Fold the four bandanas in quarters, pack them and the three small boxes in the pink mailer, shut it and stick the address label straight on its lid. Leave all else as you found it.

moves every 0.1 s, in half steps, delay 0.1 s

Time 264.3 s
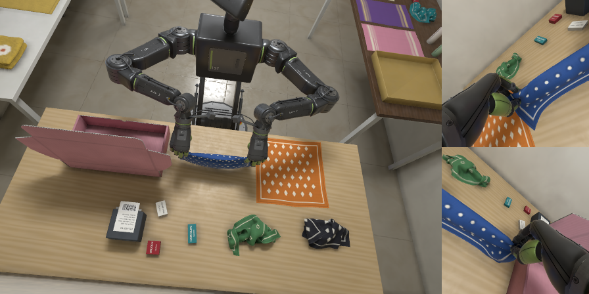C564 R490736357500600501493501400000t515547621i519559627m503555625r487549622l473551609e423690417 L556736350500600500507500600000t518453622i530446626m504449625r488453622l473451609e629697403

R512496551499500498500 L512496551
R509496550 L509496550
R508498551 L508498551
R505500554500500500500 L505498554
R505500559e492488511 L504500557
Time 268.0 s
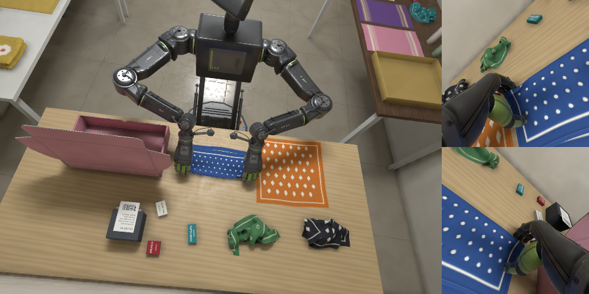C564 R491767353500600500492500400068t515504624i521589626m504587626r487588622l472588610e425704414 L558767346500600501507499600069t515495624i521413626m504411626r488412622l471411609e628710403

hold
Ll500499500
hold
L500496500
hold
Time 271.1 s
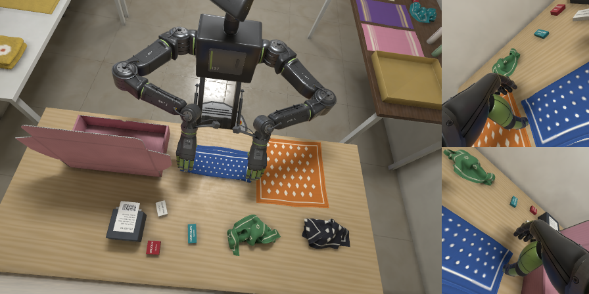C564 R495748351500600500492500400070t515504624i521589626m504589626r487590622l473590609e428694413 L557748343500600501507499600071t515496624i521411626m504410626r487410622l472408608e627701402

R500496512500492500500t500494500i500506500m500506500r500506500l500507497 L498496501497508499500t500506500i500493500m500494500r500493500l500494498
R500494521500484500500t500484499i500513500m500517500r500514500l500512495 L499496498497516499500t500516499i500486499m500483500r500486500l500490495
R501494527500478500500 L499496498500522500500
R503494530500472500500i500507499r500508499 L498494497501528502500r500492500
R506494531500468500500i500504498r500505499l499506497 L497494495500532500500i500496499r500495500l499494497
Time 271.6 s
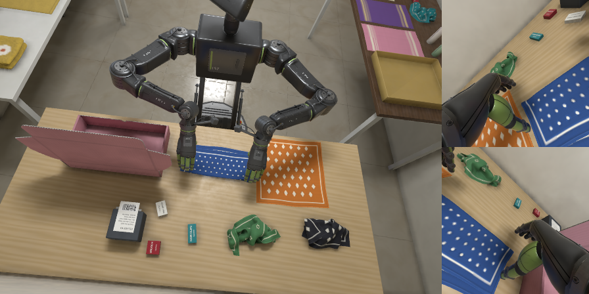C564 R495747356500600500506500400096t515489623i521602625m504605626r487603622l473600605e424695416 L557747342500600500520500598096t515511623i521397625m504395626r487397622l473402606e629702403

R506496531500468500500t500499500 L495496496500532500500l499494497e507498505
R504496528502470499500i500503499 L494496497500532500500l499494497
R504496528502470499500 L494496497498532501500
R506498527500468500500 L492498498500530500500
R506498524500468500500 L493496499500530500500
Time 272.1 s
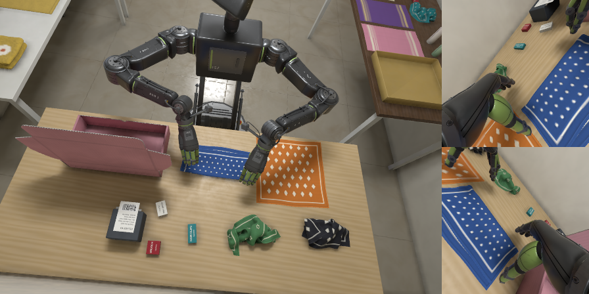C564 R496747363500600500536500407096t515488623i521605624m504606626r487607621l472604602e418695421 L556747340500600500549500587096t515512623i521394624m504394626r487393622l472395602e630702404

R505498522500468500500 L491498500500532500500
R506498519500468500500 L493498499500532500500
R507498517502470499500 L491496500498532501500
R505498513502470499500 L489498501498532501500
R507498512500468500500 L490500503500530500500
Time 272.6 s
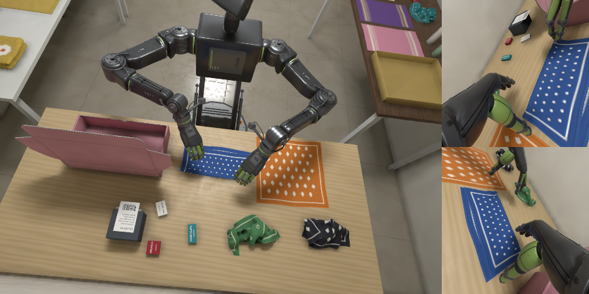C564 R498747368500600500562500421096t515488623i521606624m504606626r487607621l472605602e415697424 L553747340500600499573500568096t515512623i521394624m504394626r487393622l472395602e629704403

R510500510500468500500 L489500504500530500500
R512502509500470500500 L489500504500532500500
R517502509500468500500 L486502503500532500500e483504489
R518504508501468502500 L483502503500532500500
R520506507501468502500 L480504504500532500500
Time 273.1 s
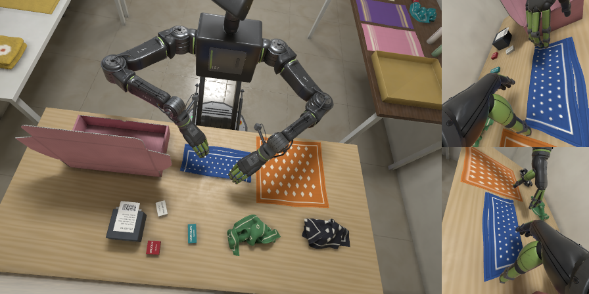C564 R502747370500600500583500444096t515488623i521606624m504606626r487607621l472605602e416699422 L549747340500600499590500543096t515512623i521394624m504394626r487393622l472395602e624706400

R522506506500468500500e519508480 L478506505500532500500
R526508506500470500500e521508479 L478508505500532500500
R530510504500468500500 L473508506500532500500
R530514504500468500500 L473514508502530499500
R535512501499472498500 L467510507500528500500
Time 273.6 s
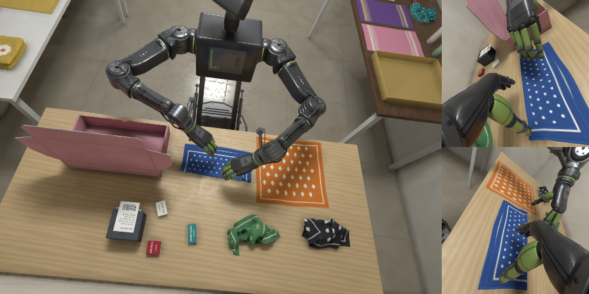C564 R508750371500600500596500471096t515488623i521606624m504606626r487607621l472605602e422702417 L543750341500600500599500514096t515512623i521394624m504393626r487393622l472395602e616709396

R541518500502476499500 L463516507498526501500
R555530497502482499500 L449530508499522503500
R568542494499488498500e555520463 L437544510499516503500
R561542494498492497500 L443542509499512503500e452522488
R544530496 L459530509501508502500e464512493
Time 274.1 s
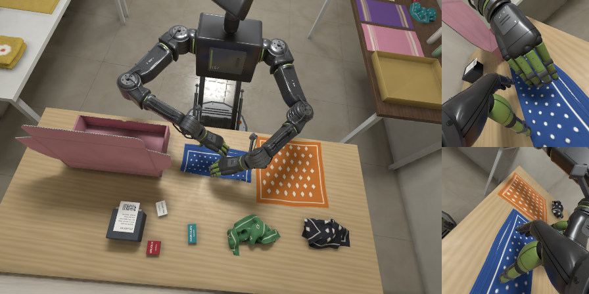C564 R521757370501600501599499488096t515488623i521606624m504606626r487607621l472605602e432706409 L531757342498600499600502494096t515512623i521394624m504393626r487393622l472395602e605714393

R522512499497498499500 L478510505
R505504502
hold
hold
R499506503 L498504501
